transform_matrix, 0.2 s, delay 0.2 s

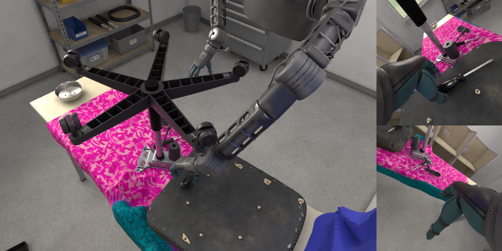R 162 -282 136, 0 0 -100, 100 0 0, 96, tips 15 -12 123, 21 106 124, 4 106 125, -13 107 122. L 583 167 119, 1 -1 -100, -32 95 -1, 55, tips 15 -13 125, 21 -82 125, 4 -83 125, -12 -84 122. Base. Camera 940 666 1023, -41 -57 -71, -81 59 0
right matrix: 0.003 1.000 0.003 0.162 1.000 -0.003 -0.002 -0.282 -0.002 0.003 -1.000 0.136; gripper: 0.096; thumb: 0.015 -0.012 0.123; index: 0.021 0.106 0.124; middle: 0.004 0.106 0.125; ring: -0.013 0.107 0.122
left matrix: -0.948 -0.317 0.014 0.583 -0.317 0.948 -0.005 0.167 -0.012 -0.010 -1.000 0.119; gripper: 0.055; thumb: 0.015 -0.013 0.125; index: 0.021 -0.082 0.125; middle: 0.004 -0.083 0.125; ring: -0.012 -0.084 0.122
base: 0.000 0.000 0.000

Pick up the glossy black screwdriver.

left matrix: -0.949 -0.314 0.011 0.583 -0.314 0.949 0.001 0.168 -0.010 -0.002 -1.000 0.111; gripper: 0.057; thumb: 0.015 -0.010 0.125; index: 0.021 -0.083 0.125; ring: -0.013 -0.083 0.122
